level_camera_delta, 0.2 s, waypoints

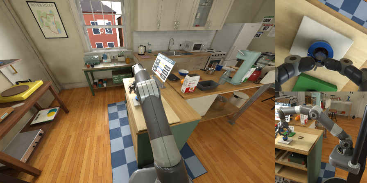R 4 581 729, 0 100 1, -62 0 79, 16, tips 0 -23 158, 30 95 176, 0 16 160, -30 95 176. Base. Camera 683, 0 59 81, 100 0 0

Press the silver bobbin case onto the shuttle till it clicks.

R501499500500499500485t500502498i500501499m500497498r500501500 B500500500
